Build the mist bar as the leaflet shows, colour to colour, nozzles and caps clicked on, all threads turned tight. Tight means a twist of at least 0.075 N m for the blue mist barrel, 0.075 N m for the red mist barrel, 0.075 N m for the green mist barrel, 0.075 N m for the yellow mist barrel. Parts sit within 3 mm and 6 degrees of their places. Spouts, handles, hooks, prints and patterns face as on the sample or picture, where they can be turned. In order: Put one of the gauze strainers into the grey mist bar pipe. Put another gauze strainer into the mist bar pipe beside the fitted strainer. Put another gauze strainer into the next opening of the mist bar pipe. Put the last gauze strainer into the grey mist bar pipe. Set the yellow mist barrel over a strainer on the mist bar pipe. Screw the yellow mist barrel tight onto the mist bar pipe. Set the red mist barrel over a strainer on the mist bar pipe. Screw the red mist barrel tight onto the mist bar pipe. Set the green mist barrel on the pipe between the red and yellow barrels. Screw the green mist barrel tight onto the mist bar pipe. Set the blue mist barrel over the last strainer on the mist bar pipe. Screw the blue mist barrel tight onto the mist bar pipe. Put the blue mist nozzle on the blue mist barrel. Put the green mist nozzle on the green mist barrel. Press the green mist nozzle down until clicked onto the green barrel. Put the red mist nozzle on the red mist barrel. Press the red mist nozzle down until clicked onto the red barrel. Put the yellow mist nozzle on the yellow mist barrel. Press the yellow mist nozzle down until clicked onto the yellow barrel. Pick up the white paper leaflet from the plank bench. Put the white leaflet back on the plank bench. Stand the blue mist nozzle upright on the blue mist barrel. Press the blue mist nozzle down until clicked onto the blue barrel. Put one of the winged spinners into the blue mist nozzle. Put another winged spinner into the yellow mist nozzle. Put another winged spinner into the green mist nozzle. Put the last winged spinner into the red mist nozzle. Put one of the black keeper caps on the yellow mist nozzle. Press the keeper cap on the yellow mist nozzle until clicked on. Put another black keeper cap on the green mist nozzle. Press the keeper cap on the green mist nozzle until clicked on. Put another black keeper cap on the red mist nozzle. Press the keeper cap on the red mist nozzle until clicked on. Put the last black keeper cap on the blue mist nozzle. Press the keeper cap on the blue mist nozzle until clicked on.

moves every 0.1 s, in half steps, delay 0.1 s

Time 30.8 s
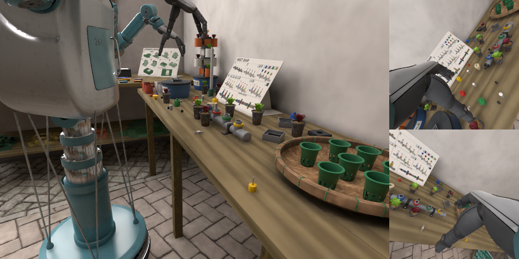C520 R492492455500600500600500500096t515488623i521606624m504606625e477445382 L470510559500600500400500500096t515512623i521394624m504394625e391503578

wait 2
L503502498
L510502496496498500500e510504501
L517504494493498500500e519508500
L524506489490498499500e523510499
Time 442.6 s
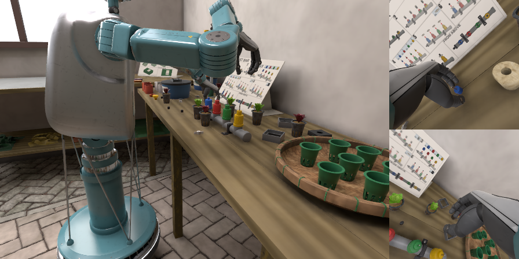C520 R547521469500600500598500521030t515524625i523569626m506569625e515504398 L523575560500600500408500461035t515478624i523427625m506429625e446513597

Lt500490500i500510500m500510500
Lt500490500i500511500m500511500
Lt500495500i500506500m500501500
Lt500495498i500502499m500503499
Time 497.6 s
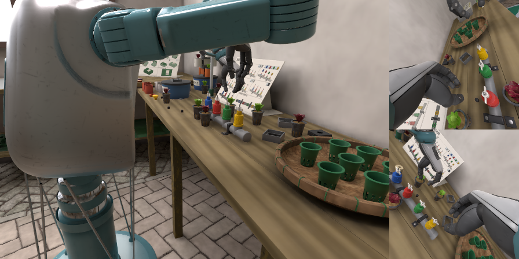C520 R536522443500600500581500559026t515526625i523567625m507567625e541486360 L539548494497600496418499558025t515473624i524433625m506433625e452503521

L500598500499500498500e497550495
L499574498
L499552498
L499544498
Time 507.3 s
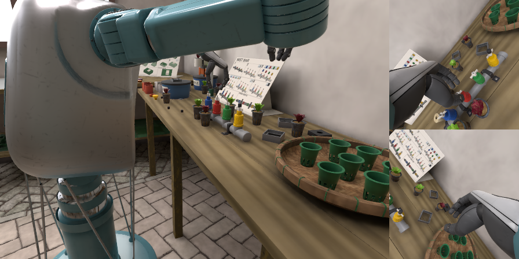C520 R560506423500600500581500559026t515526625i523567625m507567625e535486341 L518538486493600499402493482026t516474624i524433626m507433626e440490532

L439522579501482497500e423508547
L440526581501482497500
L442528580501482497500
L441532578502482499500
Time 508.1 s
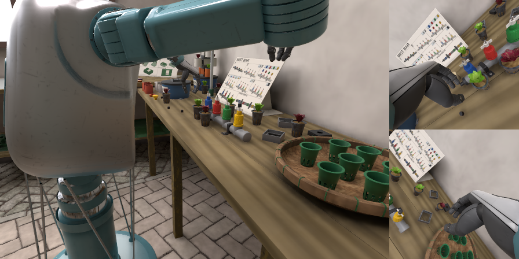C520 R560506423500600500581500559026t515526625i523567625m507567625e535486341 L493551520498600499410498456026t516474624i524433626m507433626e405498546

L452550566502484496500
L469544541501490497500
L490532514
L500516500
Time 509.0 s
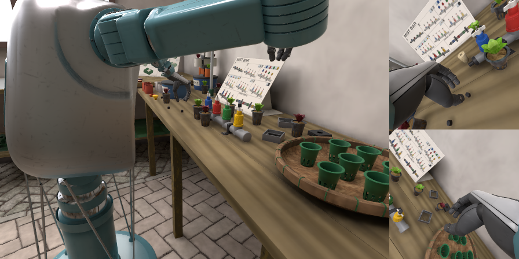C520 R560506423500600500581500559026t515526625i523567625m507567625e535486341 L485562531500600500415500448026t516474624i524433626m507433626e396502546

L500528500501500502500
L500540500
L500544500
L500540500
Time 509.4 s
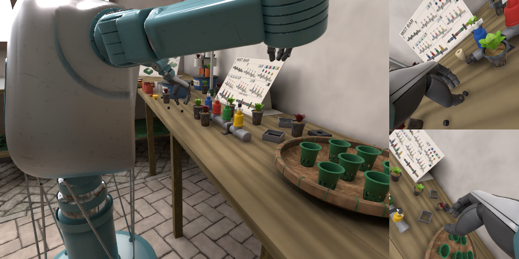C520 R560506423500600500581500559026t515526625i523567625m507567625e535486341 L485569531500600500415500448026t516474624i524433626m507433626e397505546

L500534500
L500524500
L502514499
L500508500
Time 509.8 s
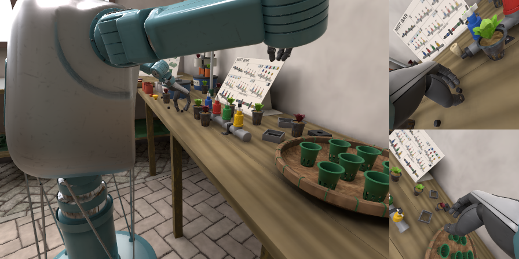C520 R560506423500600500581500559026t515526625i523567625m507567625e535486341 L485575531500600500415500448026t516474624i524433626m507433626e398508545

hold
hold
L500500500i499499500
Lt499498500i499503500m500503500
Lt499496500i500505500m500506500
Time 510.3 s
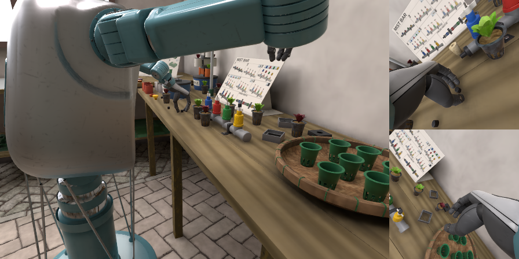C520 R560506423500600500581500559026t515526625i523567625m507567625e535486341 L485576531500600500415500448026t516474624i524433625m507433626e398508545

L500502500t500496500i500505500
Lt500496500i500506500m500506500
Lt500496500i500506500m500506500
Lt500496500i500506500m500506500
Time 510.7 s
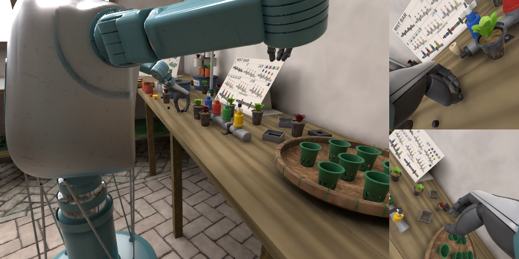C520 R560506423500600500581500559026t515526625i523567625m507567625e535486341 L485576531500600500415500448016t515470624i524438626m507439626e398508545

Lt500496500i500507499m500506499
Lt500496500i500507499m500506499
Lt500499500i500504500m500501500
Lt500494498i499502499m499503498
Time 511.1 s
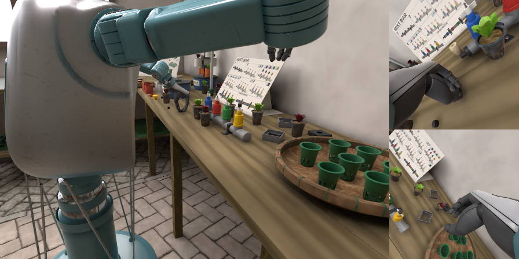C520 R560506423500600500581500559026t515526625i523567625m507567625e535486341 L485576531500600500415500448006t515467625i525446626m507446626e398508545

L500500500t501487496i498504498m499505497
L500486500t502483494i498506497m499507496
L502466499t501485495i498507497
L508440490500506500500i498509497m499507497e500468504
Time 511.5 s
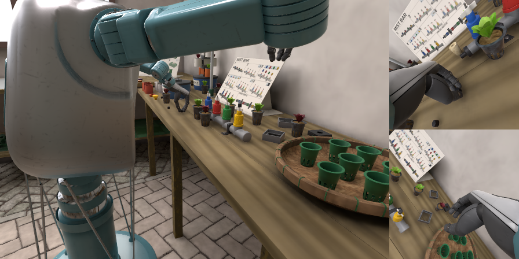C520 R560507423500600500581500559026t515526625i523567625m507567625e535486341 L485575531500600500415500448004t516465624i524445626m506446625e398508545

L516422480500512500500e509460504
L529416463500512500500m500507497e527462502
L541422445498512501500
L551432435498512501500
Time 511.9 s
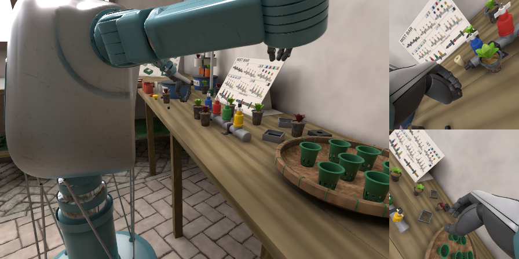C520 R560506423500600500581500559026t515526625i523567625m507567625e535486341 L489557525500600500411500454003t516464624i524445626m506447625e403499546

L556442429500514500500
L560452424500514500500
L563458420500512500500e587474476
L564464419500512500500e587474469
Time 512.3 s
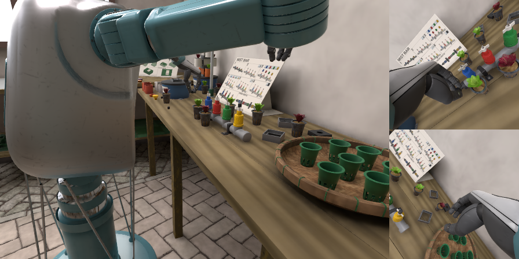C520 R560506423500600500581500559026t515526625i523567625m507567625e535486341 L500547511499600500407499462003t516465624i524445626m506447625e416496544

L564470419500512500500e585480462
L563476417499514498500e582486457
Re500494496 L565480416499514498500e581488448
L567484415499512498500e578490443
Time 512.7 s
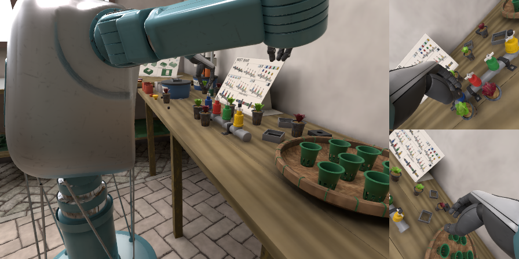C520 R560507423500600500581500559026t515526625i523567625m507567625e535486341 L515539491499600500404499472003t516464624i524445626m506447625e439490532

L566488413499512498500
L565496416500514500500
L561502421502512499500
L537512450501508497500
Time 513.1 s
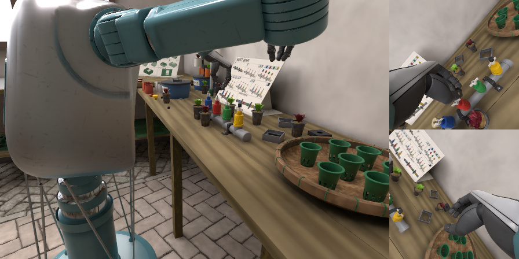C520 R560507423500600500581500559026t515526625i523567625m507567625e535486341 L530537473499600500402499482003t516464624i524445626m506447625e455490518

L513520483
L501516502
hold
L498502501
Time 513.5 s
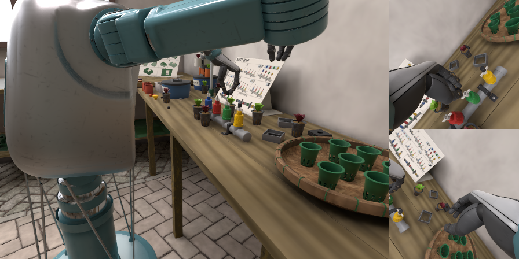C520 R560506423500600500581500559026t515526625i523567625m507567625e535486341 L533540469500600500401500484003t516464624i524445626m506447625e456492517

Lt499486495i498509496m500506497
hold
L501514502
L501528502
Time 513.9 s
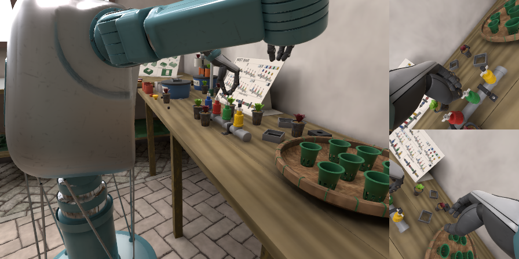C520 R560506423500600500581500559026t515526625i523567625m507567625e535486341 L533541469500600500401500484003t515465624i524446625m507446625e456493517

L501526502e502506499
L500514500500502500500
L500506500500514500500
L500506500500530500500
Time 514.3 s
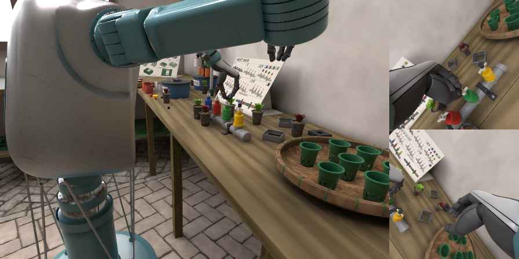C520 R560506423500600500581500559026t515526625i523567625m507567625e535486341 L533545469500600500401500486003t514465624i524446625m507446625e456494517

L500508500500536500500t502486495
L498506501500534500500
L498502501500522500500
hold
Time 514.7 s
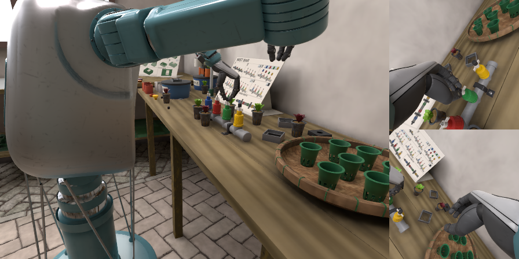C520 R560506423500600500581500559026t515526625i523567625m507567625e535486341 L533546469500600500400500508003t514464624i525446625m507446625e454496520

hold
L500504500t501489497i498507498m499505498
Lt500496499i499502499m500502499
L500504500t500501500i500499500m500499500
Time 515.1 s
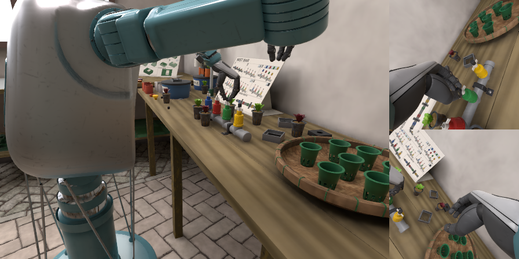C520 R560506423500600500581500559026t515526625i523567625m507567625e535486341 L533546469500600500401500511004t515465624i525446626m507446625e454496520

Lt500501500m500498500
Lt500501500i500498500m500498500
L502500499499500503500t500502500i500498500m500498500
L502486499500500507500t500505500i500493500m500493500
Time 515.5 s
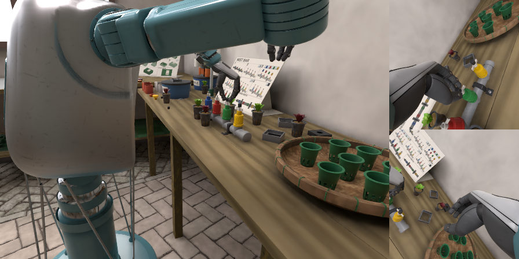C520 R560506423500600500581500559026t515526625i523567625m507567625e535486341 L533547469500600500401500511008t515467624i525444626m507444625e454496520

L507474500502500511500t500505500i499493500m500493500
L523480499502500515500t500502500
L537494498501500521500t501499500i499498500
L528502499
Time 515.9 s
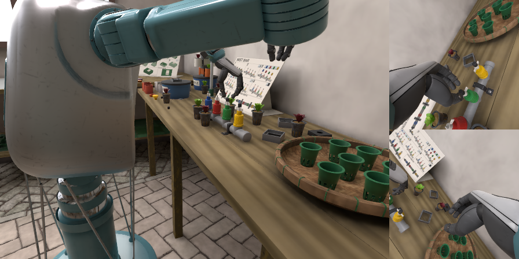C520 R560506423500600500581500559026t515526625i523567625m507567625e535486341 L536543469490599501401490511019t515471624i524437626m507437625e459494513

L511502498500500504500
hold
L500498500
hold
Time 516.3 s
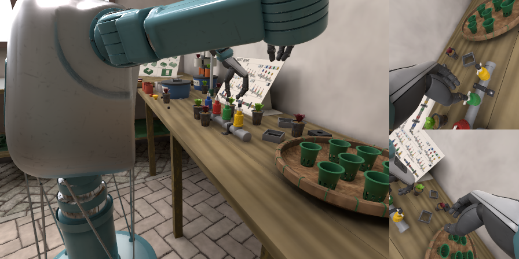C520 R560506423500600500581500559026t515526625i523567625m507567625e535486341 L538544468486599501402486511018t515470624i524436626m507436625e460494511

L500504500
L500510500
L498516501
L498522501
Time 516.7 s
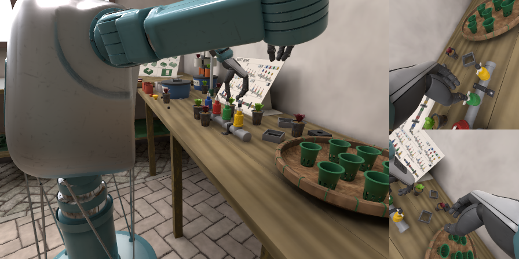C520 R560506423500600500581500559026t515526625i523567625m507567625e535486341 L538544468486599501402486511018t515470624i524436626m507436625e460494511

L497530502
L497536502
L497536502t500500501e498510504
hold
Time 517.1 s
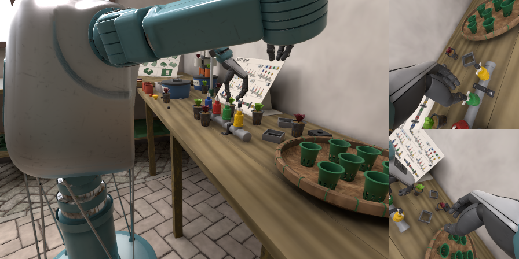C520 R559506423501600500581500559026t515526625i523567625m507567625e535486340 L538545468486599501402486511018t515470624i524436626m507436625e460494511

L498536504
hold
L496534505t500504501i500497500m499497500
L498516504t500505501i500496500m499496500
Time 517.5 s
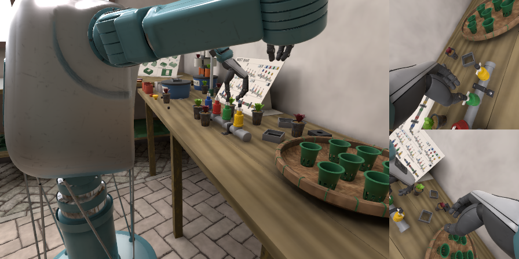C520 R559506423500600500581500559026t515526625i523567625m507567625e535486340 L538545468486599501402486511019t515470624i524436626m507436625e460494511

L499496503t501506501m500497500
L501480502
L497466502501498497500t500504501
L480462520501490497500t499500500
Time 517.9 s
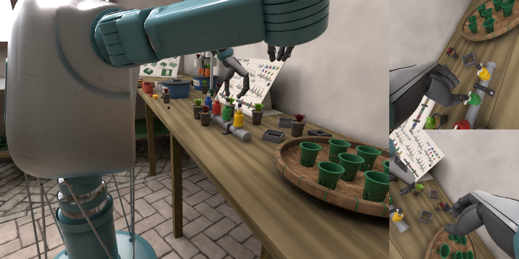C520 R560506423500600500581500559026t515526625i523567625m507567625e535486341 L538542469485599501402485511027t516475625i524433626m507433625e460493511

L460466545502482496500
L442478565502476496500t500498499e447472562
L431490575501472497500
L428498577501470497500
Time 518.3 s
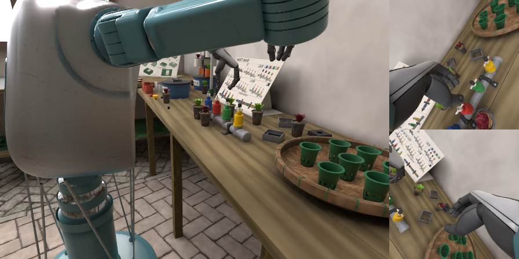C520 R560506423500600500581500559026t515526625i523567625m507567625e535485340 L527536481488599500401488494026t515474624i524432626m507433625e449487524

L428506577502470499500
L428508577502472499500
L428510577502472496500e424500548
L428514577502472496500e421502543
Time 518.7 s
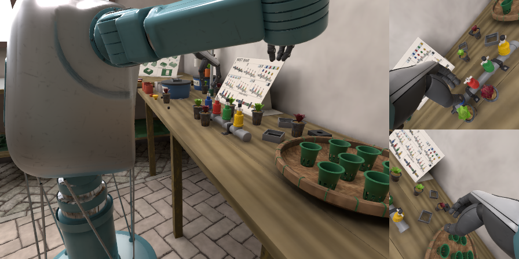C520 R560506423500600500581500559026t515526625i523567625m507567625e535486340 L513537496491600499404491475026t515473624i524432626m507433625e437488533

L430516576502472499500e422508538
L430520576502472499500e421512532
L430522576502472499500e416510528
L428524574502472499500
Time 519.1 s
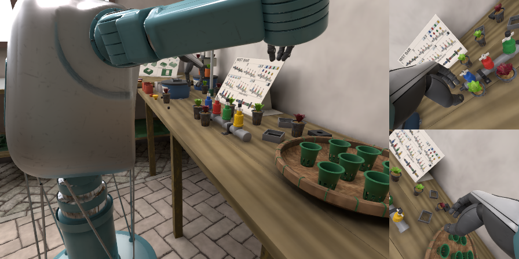C520 R560506423500600500581500559026t515526625i523567625m507567625e535485340 L496541514494600499412494453026t515473624i524432626m507433625e415489543

L430526573502472496500
L431530575502470496500
L430534573502470499500
L434540571502472499500
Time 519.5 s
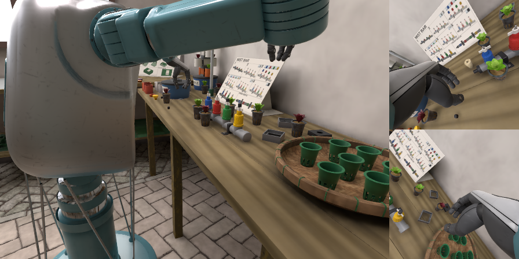C520 R560506423500600500581500559026t515526625i523567625m507567625e535486340 L481547530497600499425497434026t515473624i524432626m507433625e397494546

L435544570502472496500
L436548567502472496500
L440550562503474498500e442512492
L464544540502484499500
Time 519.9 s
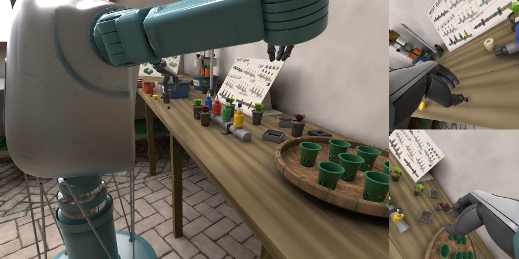C520 R560506423500600500581500559026t515526625i523567625m507567625e535486340 L468556543499600499438499422026t515473624i524432626m507433625e385498545

L490530514
L500516500
hold
hold
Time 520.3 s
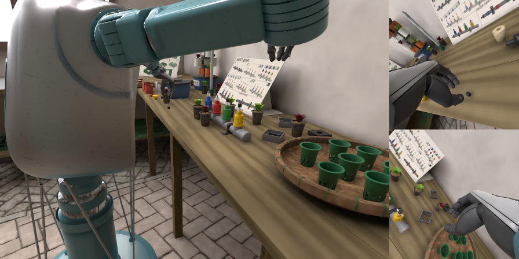C520 R560506423500600500581500559026t515526625i523567625m507567625e535486341 L465562547500600500441500419026t515473624i524432626m507433625e381499545

L503516501
L504532500
L503542501
L501544502
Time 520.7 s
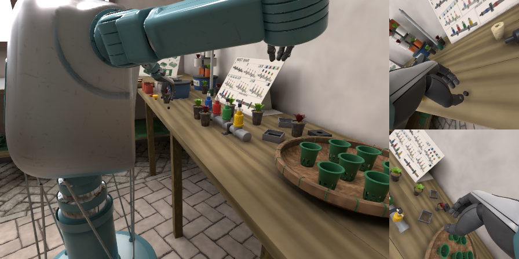C520 R560506423500600500581500559026t515526625i523567625m507567625e535486341 L466567547499600500441500419026t515473624i524432626m507433625e382501545

L500540500
L500534500
L500524500
L500514500
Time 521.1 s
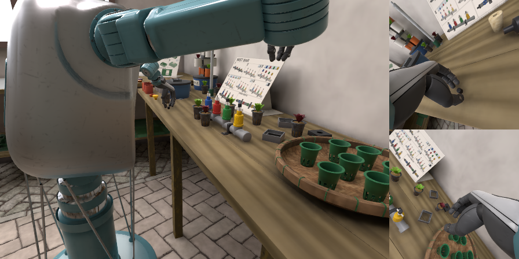C520 R560506423500600500581500559026t515526625i523567625m507567625e535486341 L466575547499600500441500419026t515473624i524432626m507433625e384504545

L500506500
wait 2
L500502500t500498500i500503500m500503500
Lt500496500i500506500m500505500
Lm500505500
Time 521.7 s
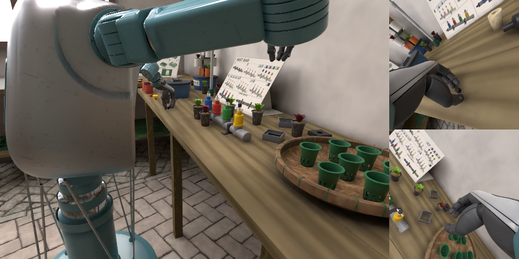C520 R560506423500600500581500559026t515526625i523567625m507567625e535486341 L466576547500600500441500419023t515472624i524434626m507434625e384505545

Lt500496500i500506500m500505500
Lt500497500i500506500m500505500
Lt500497500i500507499m500505500
Lt500497500i500507499m500505500
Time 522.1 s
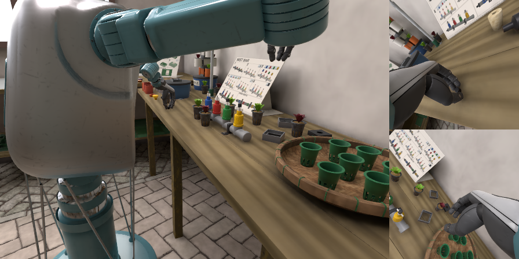C520 R560506423500600500581500559026t515526625i523567625m507567625e535486341 L466576547500600500441500419012t515468624i524441626m507441625e384505545

Lt500496500i500506500m500505500
Lt500501500i500503500m500505500
L500498500t500497499i499501499m500502499
L499486498t501490497i499503498m499503498
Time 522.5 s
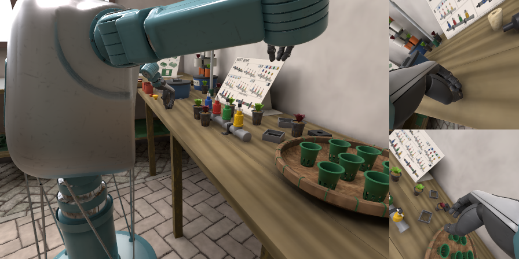C520 R560506423500600500581500559026t515526625i523567625m507567625e535486341 L466576547500600500441500419007t515468625i524446626m507446626e384505545

L503468498t501483495i499505498m499505497
L516448485502508499500t501484495i499506498m499506497e504478502
L532434468502514499500i498508497m500507496
L548432453500518500500i497510497
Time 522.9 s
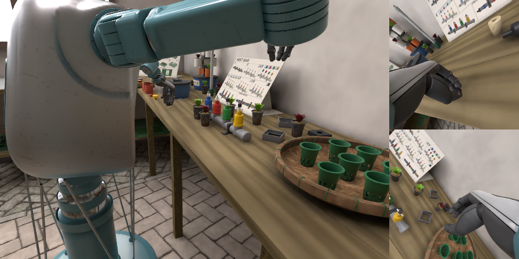C520 R560506423500600500581500559026t515526625i523567625m507567625e535486341 L468567545500600501438501421003t516463624i525445626m506446625e385501545

L561438443498518501500i497510496
L568442435500518500500
L569448433500518500500e581474501
L569452433500518500500e581472496
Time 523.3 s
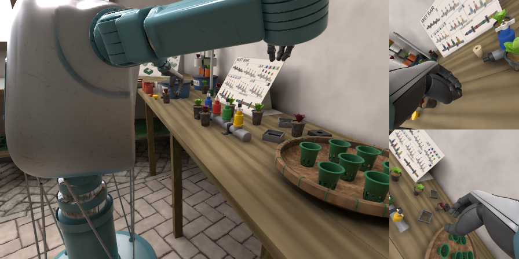C520 R560507423500600500581500559026t515526625i523567625m507567625e535486341 L481554532500600501428500430003t516464624i524445626m506447624e400496546

L570456432500518500500e583476490
L572458431499518498500e585478484
L574462429499518498500e586482479
L574466427500518500500e588480470
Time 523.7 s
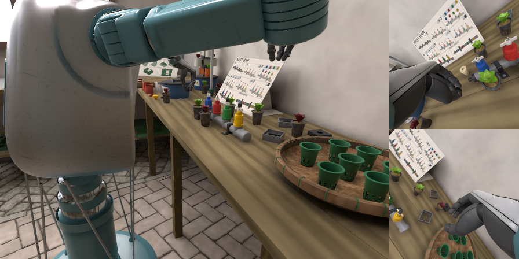C520 R560506423500600500581500559026t515526625i523567625m507567625e535486341 L495546519500600501421500439003t516464624i524445626m506447624e414492544

L574470427500518500500
L574474427499516498500
L574482427499518498500
L576488426500518500500i498510496m499505498e578492451
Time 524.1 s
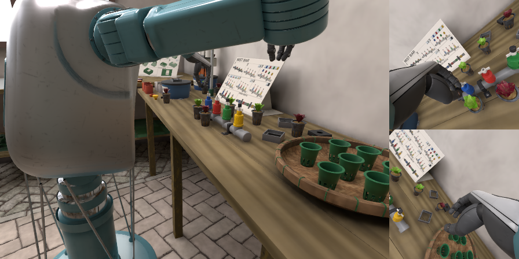C520 R560506423500600500581500559026t515526625i523567625m507567625e535486341 L513538501500600500413500451003t516464624i524445626m506447624e436489534

L572496431500516500500e571492448
L544510458499510498500
L515520486499504498500
L500516500
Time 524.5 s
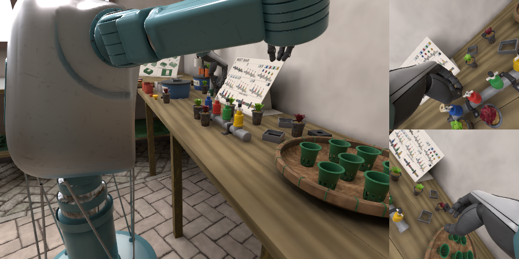C520 R560506423500600500581500559026t515526625i523567625m507567625e535486341 L525539489500600500408500460002t515464624i525446625m506447625e446489527

hold
hold
hold
L499514503
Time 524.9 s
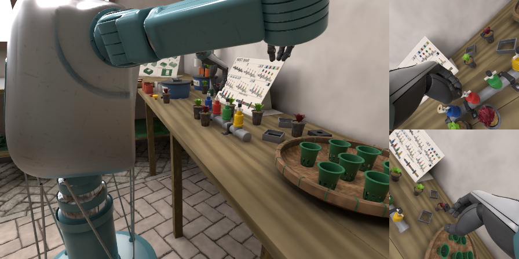C520 R560506423500600500581500559026t515526625i523567625m507567625e535486341 L525540489500600500408500460002t515464624i525446625m506447625e446490527

L499528503
L498526501
L500516500500502500500
L500508500500516500500
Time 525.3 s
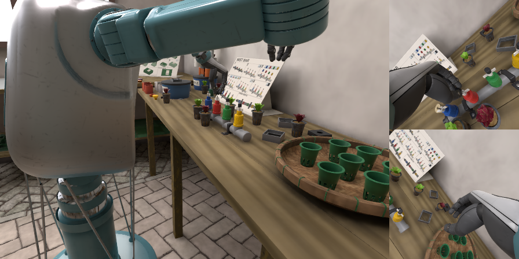C520 R560506423500600500581500559026t515526625i523567625m507567625e535486341 L525545489500600500408500460002t515464624i525446625m506447625e446492528

L498506501500530500500i497510496
L498506501500536500500
L498506501500534500500
L500504500500522500500
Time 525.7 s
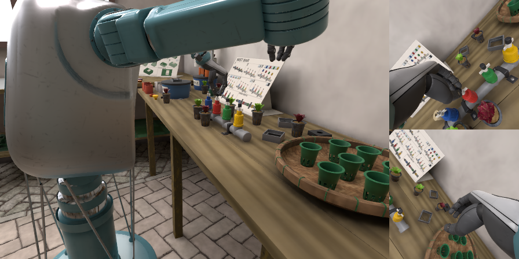C520 R560506423500600500581500559026t515526625i523567625m507567625e535486341 L525546489500600500403500477002t515463624i525446625m506447625e443494530

hold
hold
L501502502t501490497i497508497m500503499
L501504502t500497499i499503499m500501500
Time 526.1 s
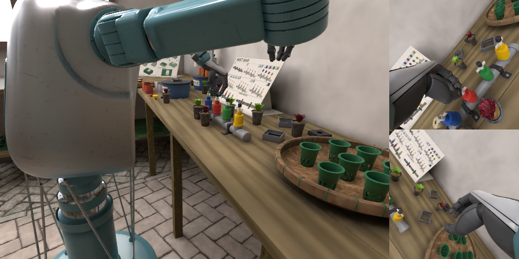C520 R560506423500600500581500559026t515526625i523567625m507567625e535486341 L525546489500600500401500487002t515464624i525446625m506447625e442494531

Lt500501500i500499500m500499500
Lt500501500m500499500
Lt500501500i500498500m500498500
L500500500t500501500i500498500m500497500
